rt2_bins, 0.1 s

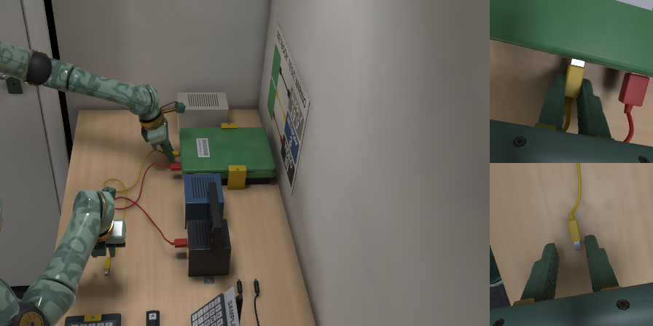R 356 -54 77, 3 30 -95, 99 -13 -1, 29. L 562 323 45, 36 -4 -93, -9 -100 0, 14. Base. Camera 397 -927 1064, 23 74 -64, 97 -23 8

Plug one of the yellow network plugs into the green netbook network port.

0 128 128 128 128 128 128 188 131 128 128 128 128 128 255 128 128 128
